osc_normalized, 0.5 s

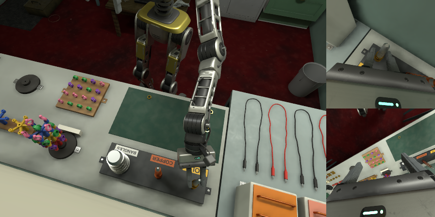R 402 35 401, 0 0 -100, 0 100 0, 110. L 668 541 96, 57 42 -71, 59 -81 0, 30. Base. Camera 799 484 759, -42 -24 -88, -51 86 1

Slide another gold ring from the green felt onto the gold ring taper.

[0.000, 0.000, 0.000, 0.000, 0.000, 0.000, -1.00, -0.179, -0.089, -0.013, 0.000, 0.000, 0.014, 0.45, 0.000, 0.000, 0.000]
